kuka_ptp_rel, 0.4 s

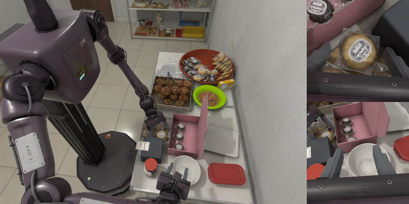R joints 50 50 -56 65 -66 35 -165, 559 -213 239, 12 85 -52, 99 -14 0, 50. L joints 1 29 -45 93 -13 -35 -152, 434 46 35, 47 -37 -80, -62 -79 0, 91. Torso joints 794. Base. Camera 539 -483 971, -17 62 -77, 97 23 -3

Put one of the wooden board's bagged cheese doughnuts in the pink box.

L: PTP_REL {A1 0.56, A2 -0.49, A3 -0.83, A4 -1.70, A5 0.72, A6 0.97, A7 -0.28}
